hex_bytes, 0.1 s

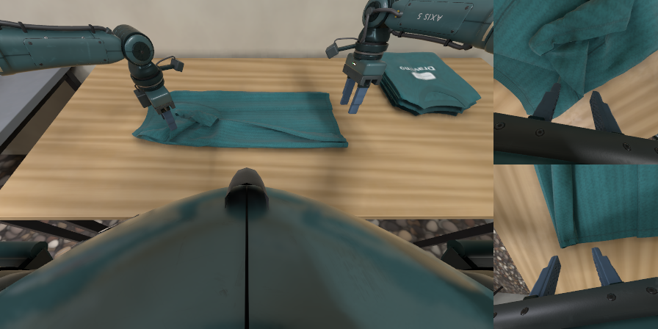R 294 362 436, 1 96 -27, 0 27 96, 50. L -234 403 416, 0 100 0, 59 0 -81, 47. Base. Head 0 57. Camera 1277, 0 84 54, 100 0 0

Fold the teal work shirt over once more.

8008008008008008008BF7DD80E84F8007FE77492C800800800800800
